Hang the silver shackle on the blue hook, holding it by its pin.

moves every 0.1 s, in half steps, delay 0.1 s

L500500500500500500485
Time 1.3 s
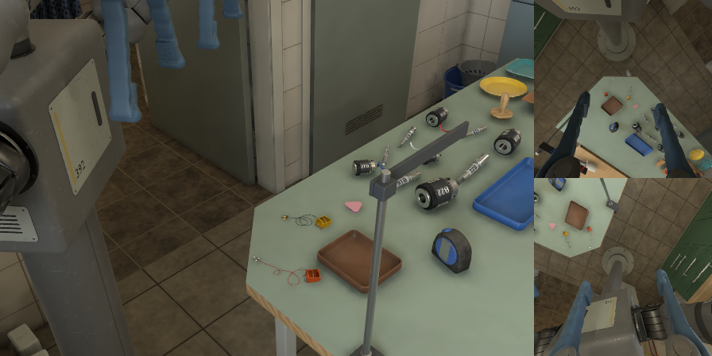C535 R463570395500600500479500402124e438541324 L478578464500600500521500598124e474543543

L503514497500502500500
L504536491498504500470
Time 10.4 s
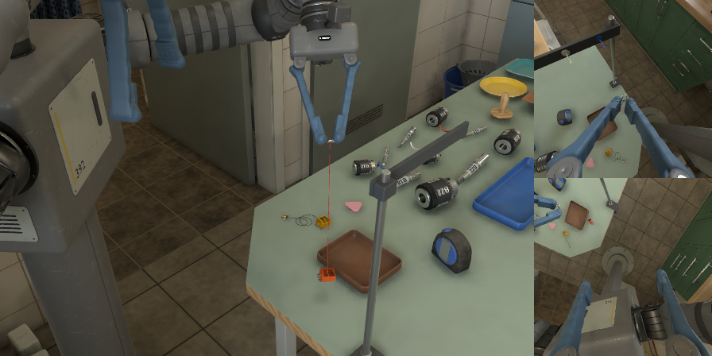C535 R463570395500600500479500402124e438541324 L520607424506581442400502493008e498595533

L523480448486452499500
L522480452488452499500
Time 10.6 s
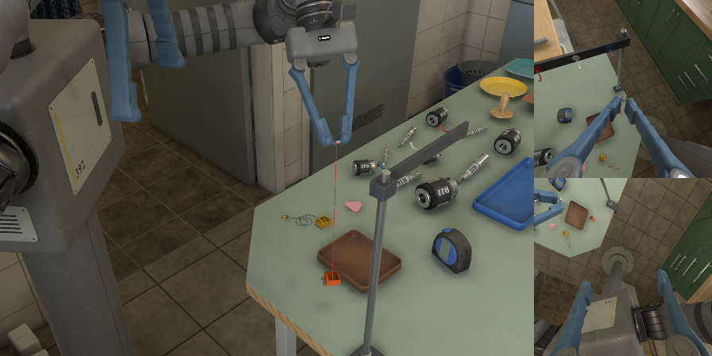C535 R463570395500600500479500402124e438541324 L522606419514579440402501479008e499596530

L521480456488452497500
L518482459489452495500
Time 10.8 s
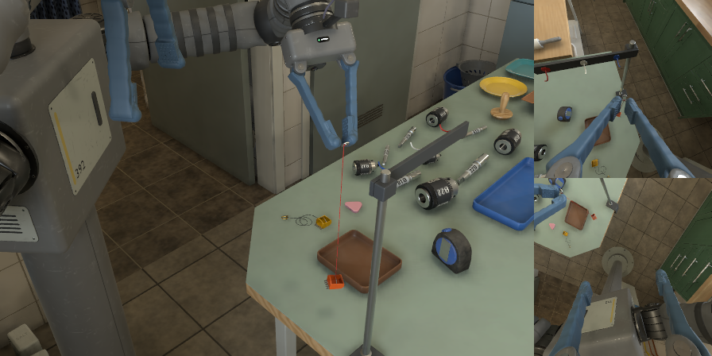C535 R463570395500600500479500402124e438541324 L523604416522577440406500466008e500596527

L515482464489454495500
L512482468489456495500
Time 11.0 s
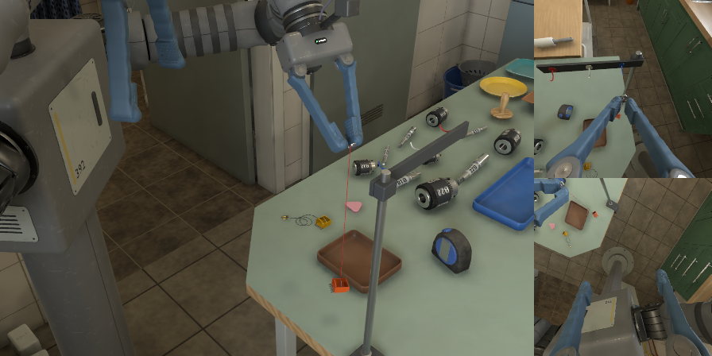C535 R463570395500600500479500402124e438541324 L525603412531575441412500453008e500594524

L511484472491462494500
L510486474495470495500
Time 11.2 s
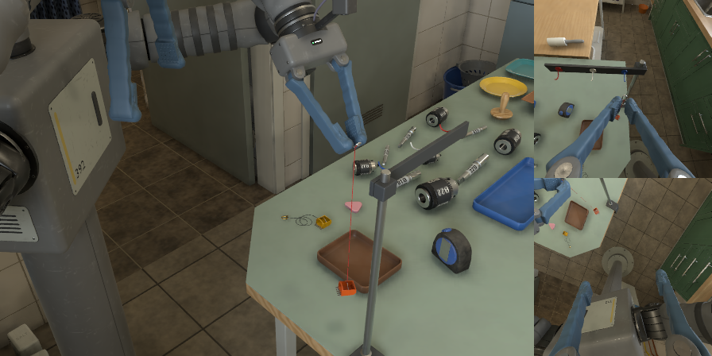C535 R463570395500600500479500402124e438541324 L526601409539573443418500443008e501593521

L509488480497478497500
hold
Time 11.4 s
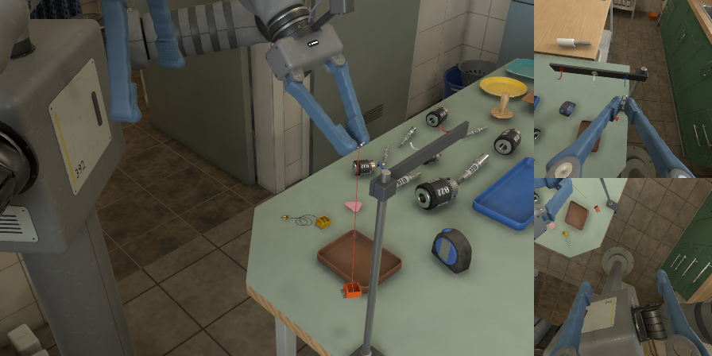C535 R463570395500600500479500402124e438541324 L527600407545571446423500436008e501591518

L503496495
hold
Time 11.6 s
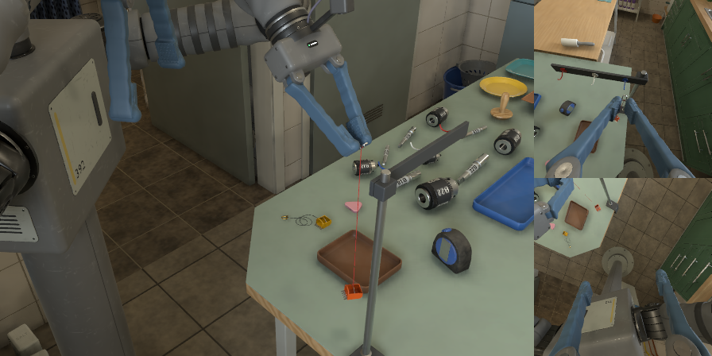C535 R463570395500600500479500402124e438541324 L527599406547571447425500433008e501589516

L500500498
hold
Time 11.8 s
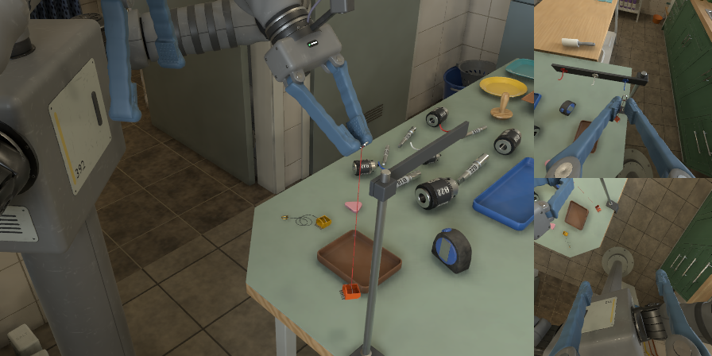C535 R463570395500600500479500402124e438541324 L527599406547571447426500433008e501589516

hold
L500500500
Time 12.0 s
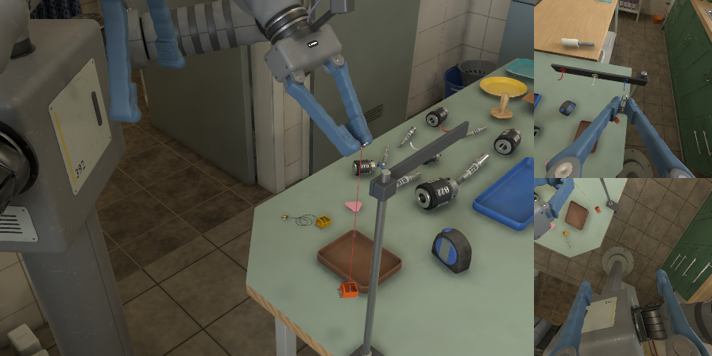C535 R463570395500600500479500402124e438541324 L527599406547571447426500433008e501589516

hold
hold
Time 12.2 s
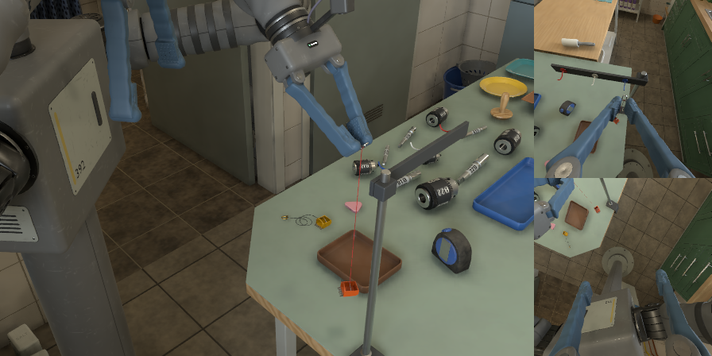C535 R463570395500600500479500402124e438541324 L527599406547571447426500433008e501589516

hold
hold
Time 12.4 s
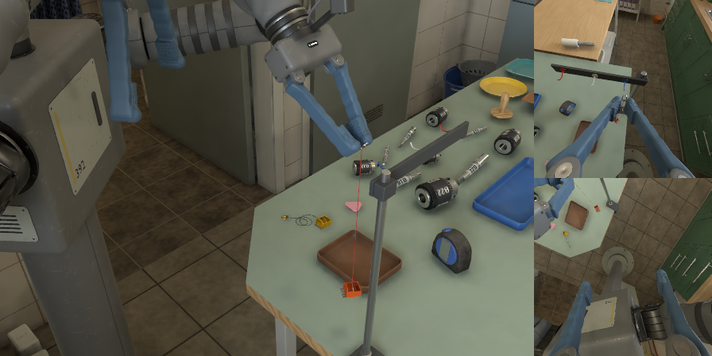C535 R463570395500600500479500402124e438541324 L527599406547571447426500433008e501589516

hold
hold
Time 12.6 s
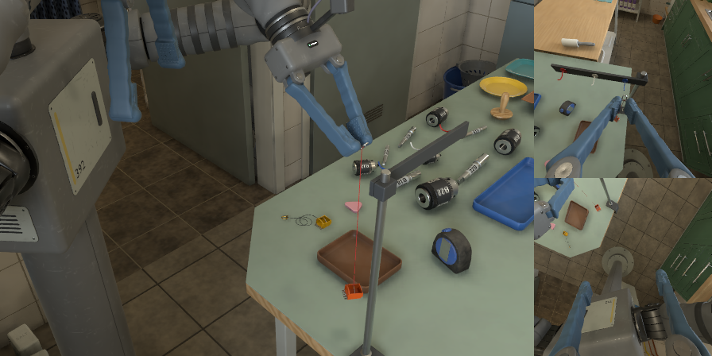C535 R463570395500600500479500402124e438541324 L527599406547571447426500433008e501589516

hold
hold
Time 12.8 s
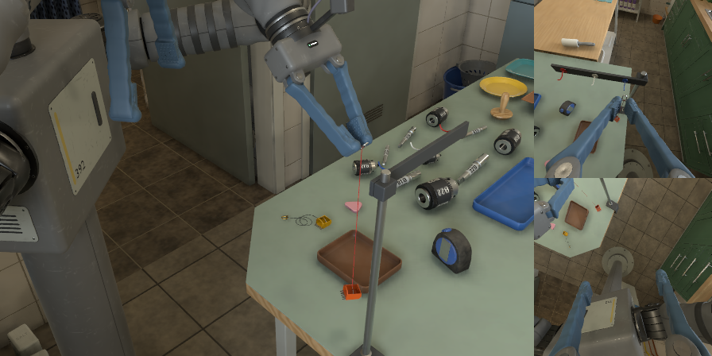C535 R463570395500600500479500402124e438541324 L527599406547571447426500433008e501589516

hold
hold
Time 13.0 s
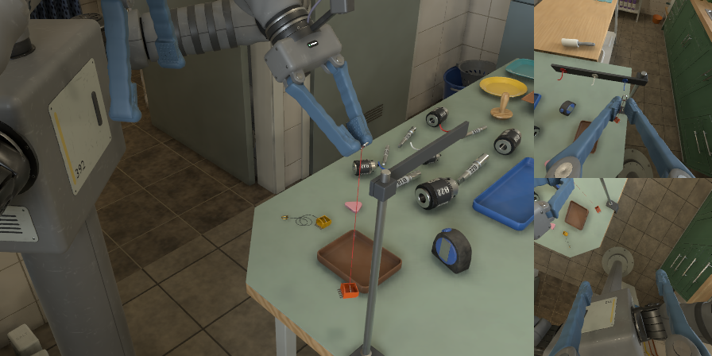C535 R463570395500600500479500402124e438541324 L527599406547571447426500433008e501589516

hold
hold
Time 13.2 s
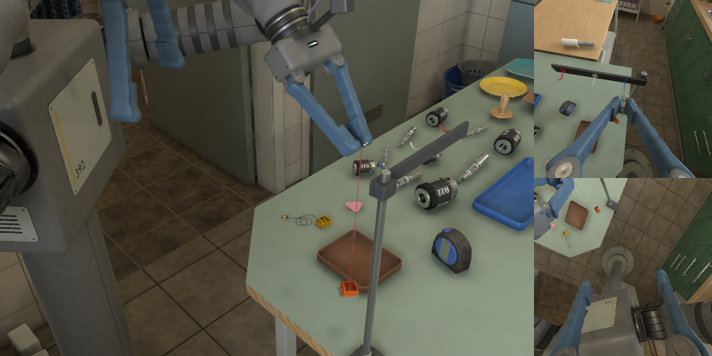C535 R463570395500600500479500402124e438541324 L527599406547571447426500433008e501589516

hold
hold
